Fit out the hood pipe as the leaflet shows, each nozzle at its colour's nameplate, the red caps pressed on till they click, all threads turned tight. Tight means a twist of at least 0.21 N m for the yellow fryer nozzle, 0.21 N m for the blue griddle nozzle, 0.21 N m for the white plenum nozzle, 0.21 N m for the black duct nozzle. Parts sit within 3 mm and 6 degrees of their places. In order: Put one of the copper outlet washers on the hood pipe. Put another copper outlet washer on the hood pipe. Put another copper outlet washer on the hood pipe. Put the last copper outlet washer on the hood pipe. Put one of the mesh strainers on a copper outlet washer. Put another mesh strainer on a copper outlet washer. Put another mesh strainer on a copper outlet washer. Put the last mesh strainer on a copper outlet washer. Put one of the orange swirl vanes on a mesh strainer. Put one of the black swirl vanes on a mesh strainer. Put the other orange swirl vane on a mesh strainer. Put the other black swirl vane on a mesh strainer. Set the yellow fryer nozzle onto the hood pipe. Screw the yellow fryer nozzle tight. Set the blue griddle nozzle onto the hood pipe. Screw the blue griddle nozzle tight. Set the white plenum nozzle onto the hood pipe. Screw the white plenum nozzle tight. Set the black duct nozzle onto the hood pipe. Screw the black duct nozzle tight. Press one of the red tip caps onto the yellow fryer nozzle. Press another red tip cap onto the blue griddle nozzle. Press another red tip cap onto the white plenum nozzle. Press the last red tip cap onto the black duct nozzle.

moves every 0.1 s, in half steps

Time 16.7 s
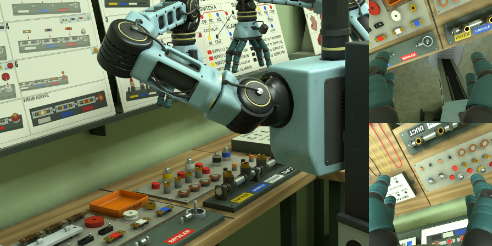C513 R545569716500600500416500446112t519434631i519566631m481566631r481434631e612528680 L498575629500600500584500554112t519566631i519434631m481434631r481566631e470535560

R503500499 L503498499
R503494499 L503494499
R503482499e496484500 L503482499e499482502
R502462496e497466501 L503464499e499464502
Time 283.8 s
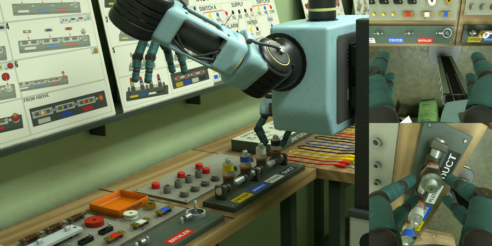C513 R562626704498600492597500476040t518472631i519528632m481527631r481472631e638554708 L484554603500600500560500580112t519566631i519434631m481434631r481566631e482514528

hold
hold
hold
Rt501506500i500494500m500494500r500506500
Rt501511500m500490500r500510500
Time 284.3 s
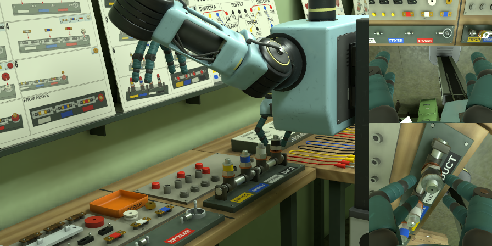C513 R562626704498600492598500480039t518472631i519528632m481527631r481472631e638555709 L484554603500600500560500580112t519566631i519434631m481434631r481566631e482514528

Rt500505500i500494500m500495500r500505500
Rt500505500i500494500m500495500r500505500
Rt500502499i500496498m500497499r500503499
R501498498500504500500t500509497i500486495m500487496r500513496
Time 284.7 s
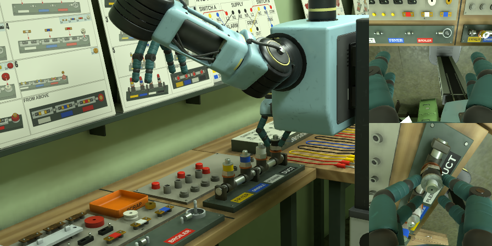C513 R562626704498600492598500480025t519481631i519522632m481519631r481481631e638554708 L484554603500600500560500580112t519566631i519434631m481434631r481566631e482514528

R498498499500516500500t500515494i500476490m500479491r500521491
R496498500500536500500t500516493i500474489m500479490r500521490
R492498503500574500500t500516494i500475490m500487494r500513494
R488498505500608500500t500513496i500478492m500494498r500506498
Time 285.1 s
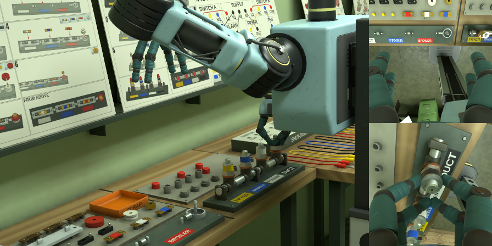C513 R562627705497600492592500460022t519483630i519521631m481506626r481494626e638555708 L484554603500600500560500580112t519566631i519434631m481434631r481566631e482514528

R488498510502630501500t500512496i500480493m500496499r500505499
R488498514502640501500t500511496i500481493m500497499r500503499
R492498516500642500500t500510497i500483495m500498500r500502500
R496498518500642500500t500508497i500485495m500501500r500499500
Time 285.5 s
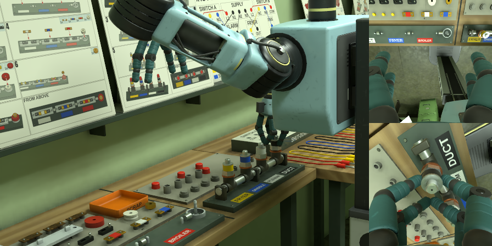C513 R560627707492600497535500406023t519482630i519521631m481506627r481493627e638555708 L484554603500600500560500580112t519566631i519434631m481434631r481566631e482514528

R500498518500642500500t500507498i500487496m500501500r500498500
R503498517502642501500i500488497m500503501r500497501
R508498515502642501500t500506498i500489497
R511498514500642500500
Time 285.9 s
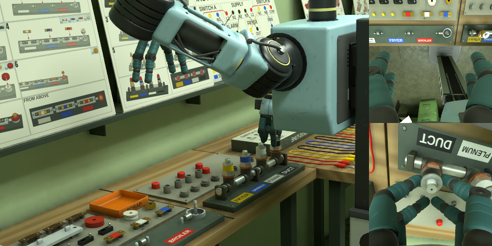C513 R560627711493600504452500412023t519482631i519521631m481509628r481491628e638555708 L485554603500600500560500580112t519566631i519434631m481434631r481566631e482514528

R514498512499642502500t500507498
R516498508500644500500
R518498504500644500500
R520498501500642500500
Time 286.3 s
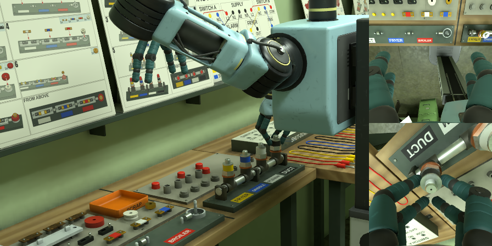C513 R563627713498600508402500479023t519481631i519521631m481510628r481490628e638555708 L485554603500600500560500580112t519566631i519434631m481434631r481566631e482514528

R520498496500642500500
R517498493500642500500
R517500488500642500500e494496504
R514500485500642500500
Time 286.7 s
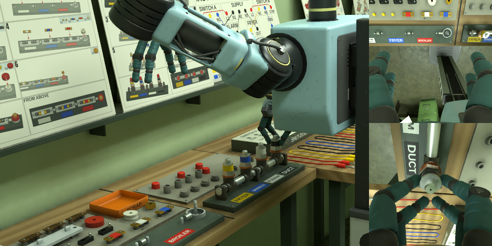C513 R566627712505600507420500560023t518481631i519520631m481510628r481490628e638555708 L484554603500600500560500580112t519566631i519434631m481434631r481566631e482514528

R511498483500644500500
R507498481500644500500
R503498479500642500500
R499500479500642500500
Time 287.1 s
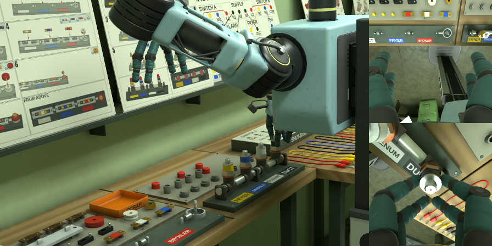C513 R568627709508600501493500600023t518481631i519520631m481510628r481490628e638555708 L484554603500600500560500580112t519566631i519434631m481434631r481566631e482514528

R494498479500642500500
R492498480500642500500
R488498483500642500500
R486500487500636500500
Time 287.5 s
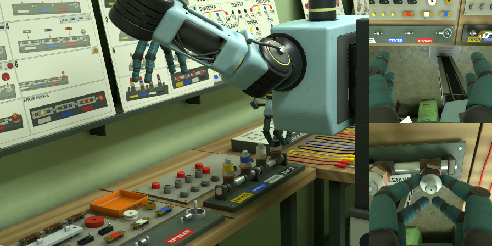C513 R566627705506600494571500571023t518481631i519521631m481510628r481490628e638555708 L484554603500600500560500580112t519566631i519434631m481434631r481566631e482514528

R489498490500596500500
R494498495499550502500i500491497m500501500r500499500
hold
hold
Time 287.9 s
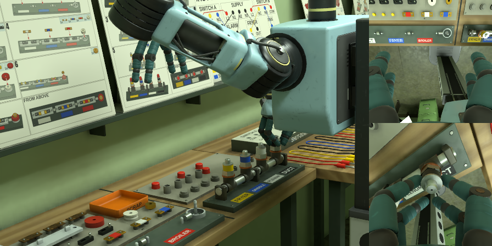C513 R565627704503600492594500535024t518482631i519522631m481510628r481490628e638555708 L484554603500600500560500580112t519566631i519434631m481434631r481566631e482514528

hold
Rt500505498i500492498
Rt500502499i500497499
Rt500499500i500501500m500501500r500499500
Rt500497500i500503500m500503500r500497500
Rt500495500i500505500m500505500r500495500
R503500499500498500500t500489500i500510500m500515502r500486502
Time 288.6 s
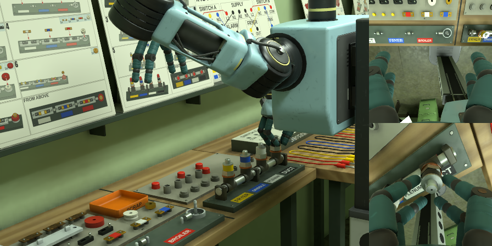C513 R565627704503600492594500535032t518477631i519526632m481514628r481486628e638555708 L484554603500600500560500580112t519566631i519434631m481434631r481566631e482514528

R504500500500478500500t500492500i500506499m500515502r500485502
R508500502500452500500i500503500m500512502r500488502
R511500505500416500500m500507501r500493501
R513500509501386498500i500499500r500496501
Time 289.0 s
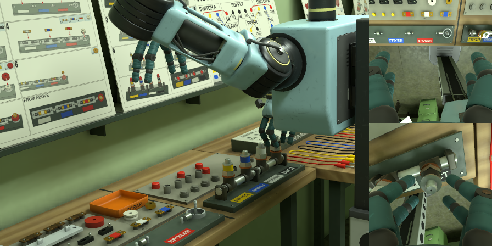C513 R566627705505600493577500564044t518471631i519530631m481528631r481472631e638555708 L484554603500600500560500580112t519566631i519434631m481434631r481566631e482514528

R512500512502366501500
R511502514502360501500
R507502517500358500500
R505502518501358498500
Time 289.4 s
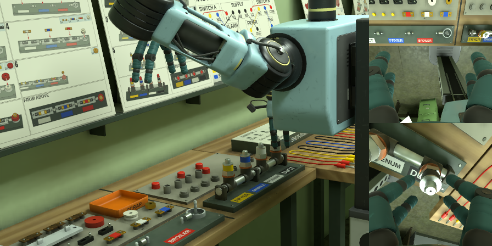C513 R568627708508600499514500599043t518471631i519530631m481529631r481471631e638556708 L484554603500600500560500580112t519566631i519434631m481434631r481566631e482514528

R497502519500358500500
R494504517500358500500
R490504515500358500500
R488504512502356501500
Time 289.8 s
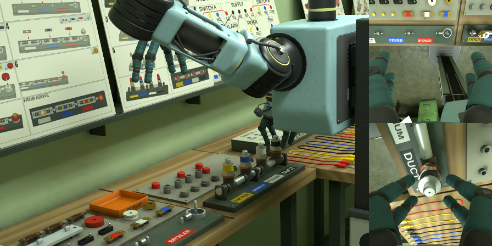C513 R566628712506600506427500568043t518471631i519530631m481529631r481471631e638556708 L484554603500600500560500580112t519566631i519434631m481434631r481566631e482514528

R485504508502356501500
R484504505502356501500
R481504502500358500500
R481504497500358500500
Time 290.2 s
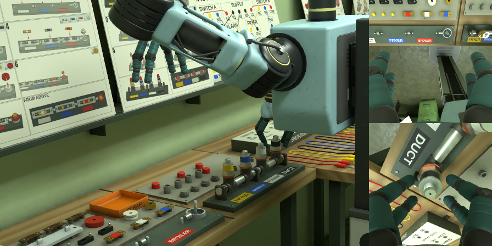C513 R563629713499600508401500488043t518471631i519530631m481529631r481471631e638556708 L484554603500600500560500580112t519566631i519434631m481434631r481566631e482514528

R481502493500358500500
R483502489502358501500e496494503
R486502484502358501500
R489500481502358501500
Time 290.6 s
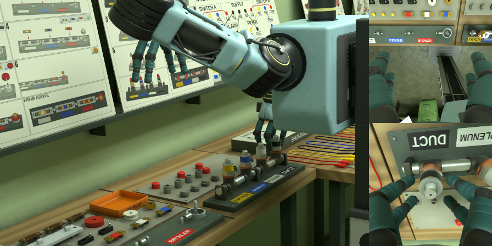C513 R560630711493600505444500417043t518471631i519530631m481529631r481471631e638555708 L484554603500600500560500580112t519566631i519434631m481434631r481566631e482514528

R494500479500358500500
R496500480500364500500
R498500486500404500500
hold
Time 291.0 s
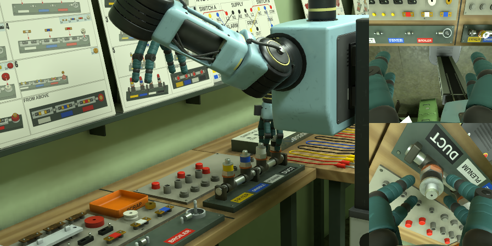C513 R559630708492600499508500400043t518471631i519530631m481529631r481471631e638555709 L484554603500600500560500580112t519566631i519434631m481434631r481566631e482514528

hold
hold
hold
Rt500506500i500494500m500495500r500506500
Rt500512500i500488500m500489500r500512500
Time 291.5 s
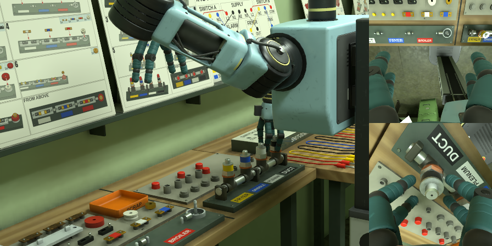C513 R559630708492600499515500401037t518474631i519527631m481527631r481473631e638555709 L484554603500600500560500580112t519566631i519434631m481434631r481566631e482514528

Rt500512500i500488500m500489500r500512500
Rt500502500i500498500m500498500r500502500
Rt500505498i500488496m500492497r500509497
Rt500515493i500474488m500479490r500522489
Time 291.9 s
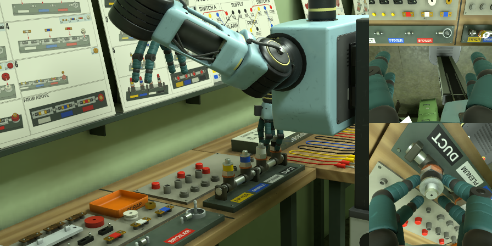C513 R559630708492600499515500401026t518480631i519522631m481517629r481484630e638555709 L484554603500600500560500580112t519566631i519434631m481434631r481566631e482514528

Rt500523489i500463480m500468482r500533481
R503498499500502500500m500475486r500525485
R502498501502516501500t500524489i500462479m500480489r500519489
R503498504502536501500
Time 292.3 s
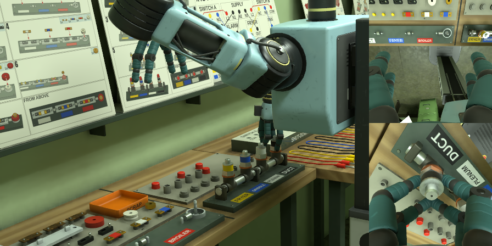C513 R559630708492600499510500400023t518482630i519521631m481506625r481495625e638555708 L484554603500600500560500580112t519566631i519434631m481434631r481566631e482514528

R503498508500574500500
R505498513500608500500
R508498515500632500500
R513498515500640500500
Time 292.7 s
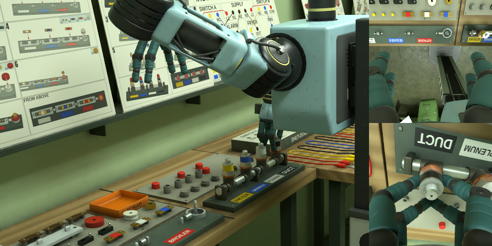C513 R560630711492600504458500409023t518481630i519521631m481505626r481495626e638555708 L484554603500600500560500580112t519566631i519434631m481434631r481566631e482514528

R516498512500644500500
R518498509500644500500
R519498503500644500500
R521498499500642500500
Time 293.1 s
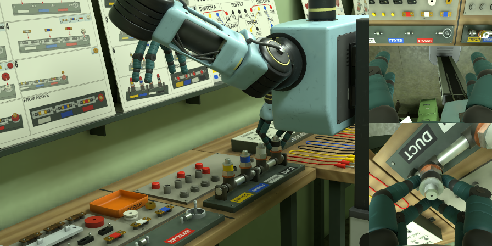C513 R563630713498600508401500484023t518481630i519521631m481505626r481495626e638556708 L485554603500600500560500580112t519566631i519434631m481434631r481566631e482514528

R521498494500642500500
R518498491500644500500
R515498487500644500500
R512498484500644500500
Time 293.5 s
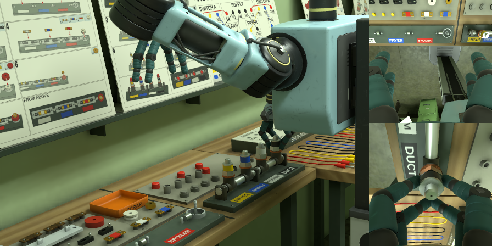C513 R567630712505600507423500564023t518481630i519521631m481505626r481495626e638556708 L485554603500600500560500580112t519566631i519434631m481434631r481566631e482514528

R510498480500644500500
R506498478500644500500e496498503
R502498479500644500500
R497498479500640500500
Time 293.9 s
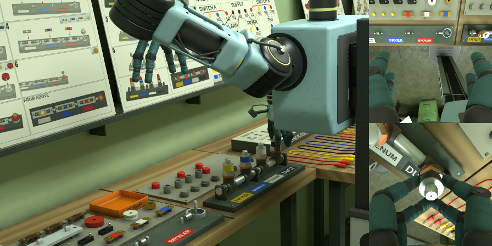C513 R568630708508600501499500600023t518481630i519521631m481505626r481495626e638556708 L485554603500600500560500580112t519566631i519434631m481434631r481566631e482514528

R494498481500628500500
R492498485499614502500
R492498489499594502500
R491498491499578502500
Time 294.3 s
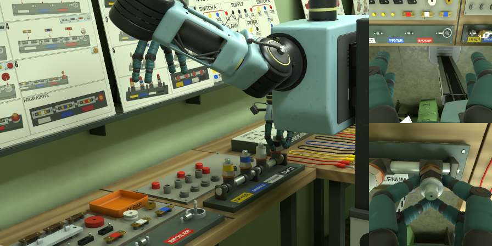C513 R567630705507600495560500580023t518481630i519521631m481505626r481495626e637557708 L484554603500600500560500580112t519566631i519434631m481434631r481566631e482514528

R492498494500562500500
R493498496500550500500
R495498497500538500500
R496498498501528503500
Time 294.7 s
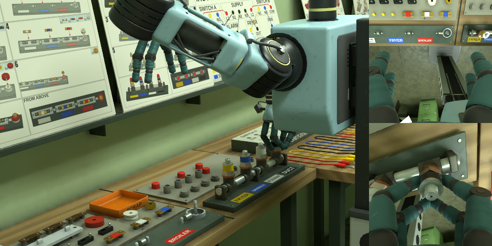C513 R566630705506600493581499559023t517481630i519521631m481505626r481495626e637557708 L484554603500600500560500580112t519566631i519434631m481434631r481566631e482514528

R496498498501518503500
hold
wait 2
R500498500500502500500t501518493i499470486m500485491r500515491
Rt501506498i500489496m500495497r500505497
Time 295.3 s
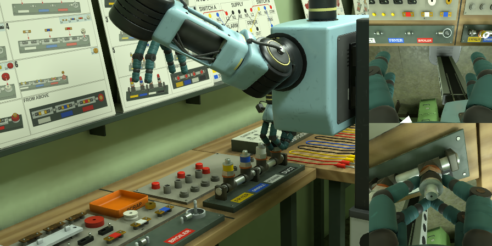C513 R566630704505600493584500555024t517481630i519521631m481505626r481495626e637557708 L484554603500600500560500580112t519566631i519434631m481434631r481566631e482514528

Rt500499500i500501500m500501500r500499500
Rt500497500i500503500m500503500r500497500
R500498500t500496500i500505500m500504500r500495500
Rt501492500i500507500m500513503r500486503
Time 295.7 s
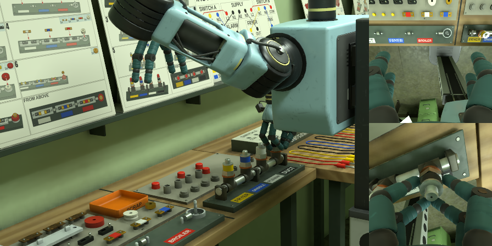C513 R566630705505600493584500554031t517478630i519525631m481509626r481492626e637557708 L484554603500600500560500580112t519566631i519434631m481434631r481566631e482514528

Rt501494501i500505500m500515504r500484504
R501494498t501498501i500501500m500514504r500486504
R501474498m500509502r500491502
R497450496t501501500m500506501r500495501
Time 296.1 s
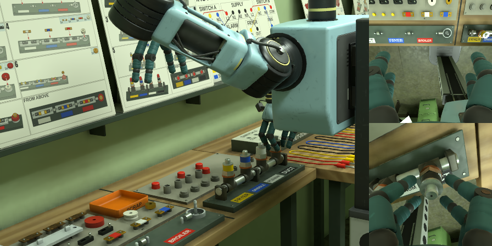C513 R566630705505600493584500554040t518473631i519529631m481522630r481477630e638556708 L484554603500600500560500580112t519566631i519434631m481434631r481566631e482514528

R478430489i500499500r500497501
R455424482499492502500m500502501
R447440481500456504500
R447464485502414510500
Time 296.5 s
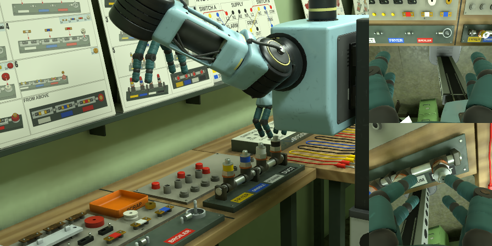C513 R560617703504600494580501560038t519473631i519528631m481527631r481473631e634557710 L484554603500600500560500580112t519566631i519434631m481434631r481566631e482514528

R440484486503384513500e446524514
R427494486505372513500
R410498483507368512500
R396500480510368512500
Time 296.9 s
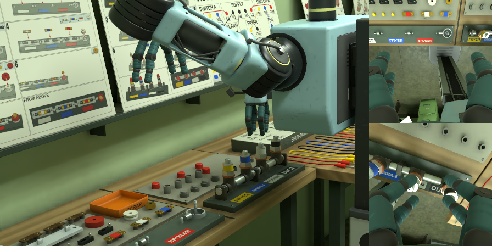C513 R550615701501600497529503596038t519473631i519528631m481527631r481473631e623563712 L484554603500600500560500580112t519566631i519434631m481434631r481566631e482514528

R388500479511368510500
R382500478512368508500
R378498476513368509500e385514493
R376496475514368507500e384502488
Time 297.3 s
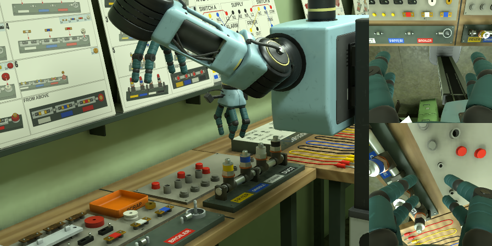C513 R527616698496600502443496582038t519473631i519528631m481527631r481473631e604568712 L484554603500600500560500580112t519566631i519434631m481434631r481566631e482514528

R376496471517372506500
R375496468518374504500
R376496466519376503500
R379496465521376503500
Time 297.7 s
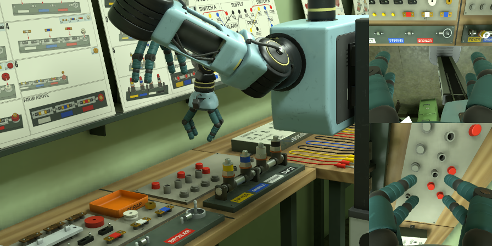C513 R508615694492600505404491528038t519473631i519528631m481527631r481473631e584567708 L484554603500600500560500580112t519566631i519434631m481434631r481566631e482514528

R389500463521374502500
R401504465524372501500
R416512468526374497500e429476459
R423520471525386499500
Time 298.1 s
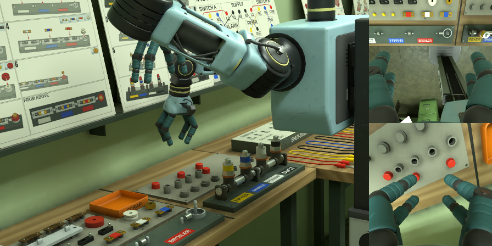C513 R488616688487599510412493453038t519473631i519528631m481527631r481473631e568564701 L484554603500600500560500580112t519566631i519434631m481434631r481566631e482514528

R425544476518422500500
R424568483509460500500
R433592492
R447600499
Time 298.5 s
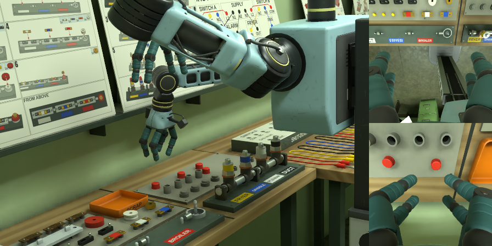C513 R473626684485598512441501419038t519473631i519528631m481527631r481473631e557565690 L484554603500600500560500580112t519566631i519434631m481434631r481566631e482514528

R467592504
R481574506
R495546506
hold
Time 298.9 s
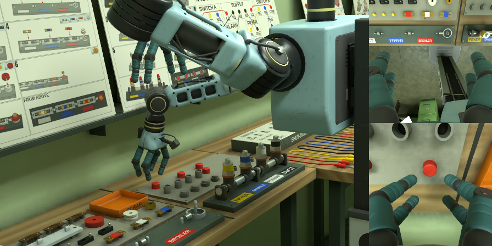C513 R468640685484598512441501419038t519473631i519528631m481527631r481473631e552570680 L484554603500600500560500580112t519566631i519434631m481434631r481566631e482514528

hold
hold
hold
R502510501
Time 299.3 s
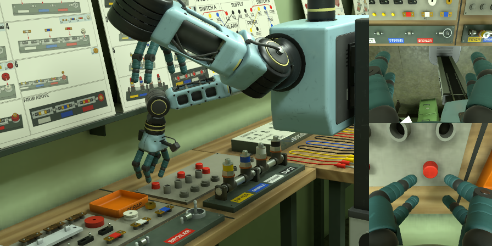C513 R468641685484598513441500419038t519473631i519528631m481527631r481473631e552570680 L484554603500600500560500580112t519566631i519434631m481434631r481566631e482514528

R502520501
R503528499
R504526500
R504518500
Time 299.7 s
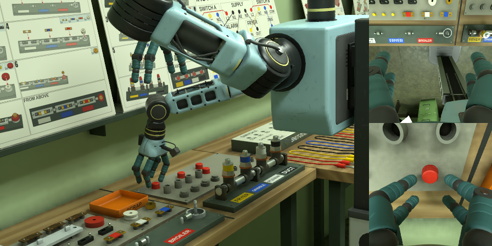C513 R468645685484598512441500419038t519473631i519528631m481527631r481473631e551572677 L484554603500600500560500580112t519566631i519434631m481434631r481566631e482514528

hold
hold
R504498500
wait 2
Rt500512500i500488500m500488500r500512500
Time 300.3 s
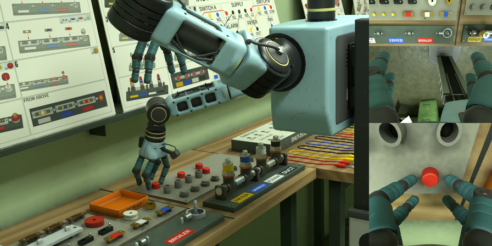C513 R468646685483598513441500419038t519473631i519528631m481527631r481473631e551572677 L484554603500600500560500580112t519566631i519434631m481434631r481566631e482514528

hold
Rt500503500i500497500m500497500r500502500
Rt500504499i500493498m500492498r500508498
Rt500507497i500489496m500489496r500511496
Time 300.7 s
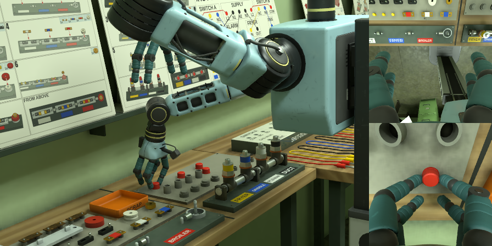C513 R468646685483598513441500419021t519482631i519519631m481518631r481482631e551572677 L484554603500600500560500580112t519566631i519434631m481434631r481566631e482514528

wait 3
Ri500490497r500501500
hold
R504498500
hold
